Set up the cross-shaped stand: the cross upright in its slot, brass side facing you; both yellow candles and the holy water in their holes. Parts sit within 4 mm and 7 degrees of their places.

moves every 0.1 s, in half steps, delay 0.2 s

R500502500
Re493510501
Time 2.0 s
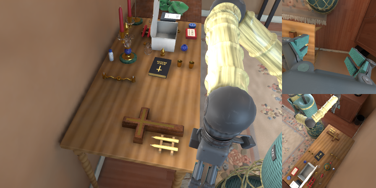C547 R539631311500600500466500406112e574584427

Re479532503
Re470548504
Re467554500
Re468554498
Re469552495
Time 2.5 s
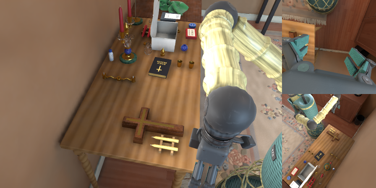C547 R539631311500600500466500406112e569590427

Re474546495
hold
R501502503
hold
hold
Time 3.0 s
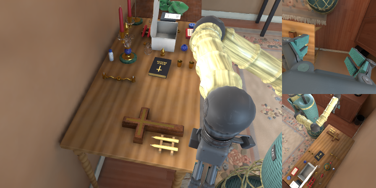C547 R539631311500600500466500406112e562603426

R499504502500502500460
R498506510500508500460e510486507
R495508520500514500460e520474518
R492510532501524503460e531460528
R490514540501532503473e531466534
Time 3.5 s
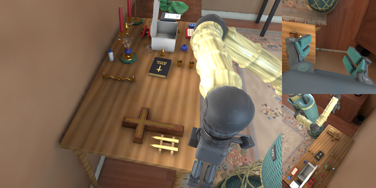C547 R539632312500600501462500407091e563602427

R489516543501536503500
R488518545501536503500
R488520545503538503500
R489518543503538503500
R489520543504536502500
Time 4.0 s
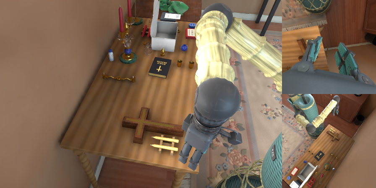C547 R536636323497600502435500424052e570596436

R489520543502536501500
R489518543502538501500
R490518541504538502500
R489520539504538502500
R489520539504538502500
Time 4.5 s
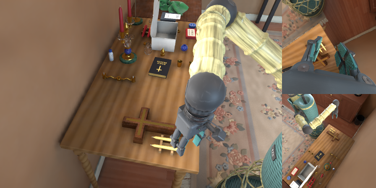C547 R533641335497600505413500452052e575594445

R490520540504538502500
R490520540504536502500
R491520538504536500500e512498517
R491520538503538499500
R489522537503538499500
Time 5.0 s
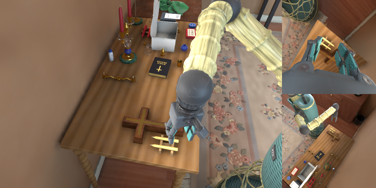C547 R530646346498600510401500485052e580591450

R490522535504538500500
R491520533504538500500
R493520534503536499500
R492522536503536499500
R491522533504538500500
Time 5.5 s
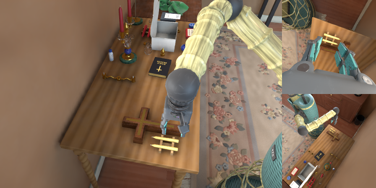C547 R527651356503599512402500522052e583591454

R492522532504538500500
R493522530503538499500
R492522532503538499500
R492522532503536497500
R494522528503536497500e506506511
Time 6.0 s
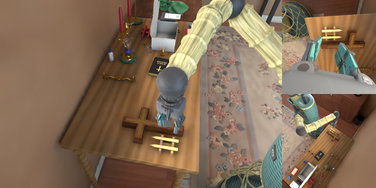C547 R525657365509599513416500555052e586590458

R494524528503538497500e505506513
R493524530501538498500
R494524528501536498500
R495524526502536496500
R493524525503538497500
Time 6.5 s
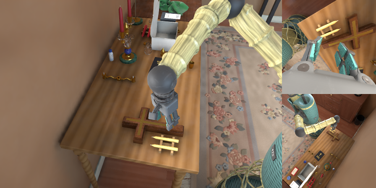C547 R523663373515598511441500581052e588592461

R493524525503538497500
R495524524501538498500
R494524523499538497500
R494524523502536496500
R494524523502536496500
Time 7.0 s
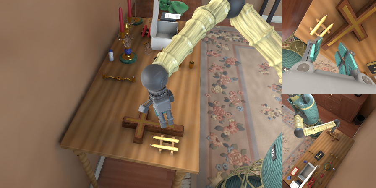C547 R521669380521598506474500596052e589593464

R494524522501538498500
R495524520499536497500
R496522518499532497500
R496518514501524498500
R498512510501518498500
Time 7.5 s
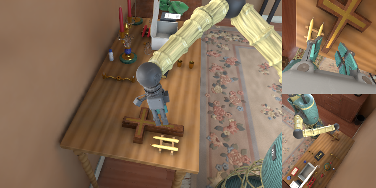C547 R520675386525597498508500600052e591594467

R498508504
R499504502500504500500
R500502500
hold
hold
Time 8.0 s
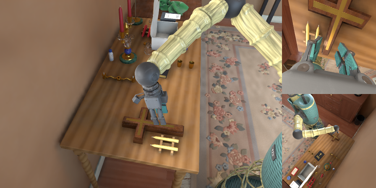C547 R519677388525597495520500598052e592595469

hold
hold
R500504500
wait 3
R500520500
R497538503
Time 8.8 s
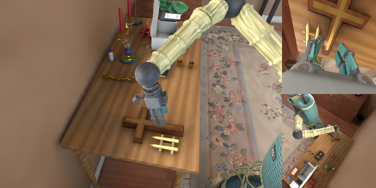C547 R519677388525597495520500598052e592595469

R496546505e491522505
R497544503e491522505
R499540502
R500532500
R500522500
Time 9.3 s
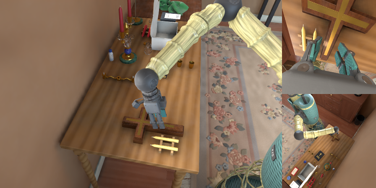C547 R519686388525597495520500598052e590600469

R500510500
hold
R500502500500500500463
R500502500
hold
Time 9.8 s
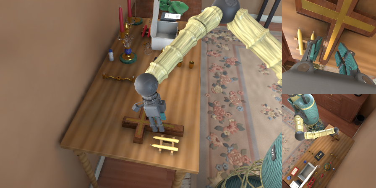C547 R519690388525597495520500598052e589601470

hold
hold
hold
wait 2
R501482498501500507500
R503462499502500514500
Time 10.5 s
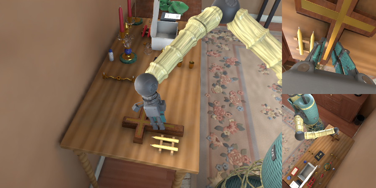C547 R519690388526597495520500598029e589602470

R500446500505500522500
R493440501506500529500
R479450503507500532500
R471462506506500534500
R469472505506500534500
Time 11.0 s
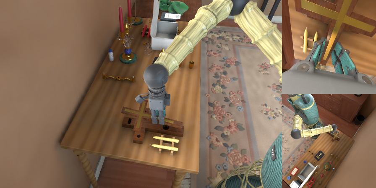C547 R517678388507600499520500598029e596593471

R471474506507500536500
R473474505507500536500
R474474503507500536500
R474476503507500536500
R478478505508500535500e524478500
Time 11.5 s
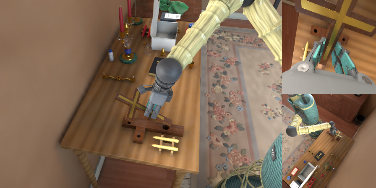C547 R509670390474596506520500598029e604584470

R480480504508500535500e522480499
R480484504506500536500
R481484502506500536500
R483486503508500535500
R481490502508500535500
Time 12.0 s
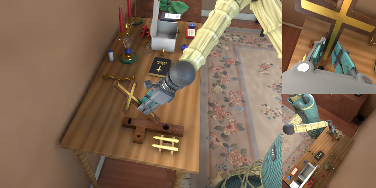C547 R503664391444582511520500598029e610578470

R481494502507500536500
R480498504507500536500
R478500505508500535500
R476504504508500535500
R474508503506500536500
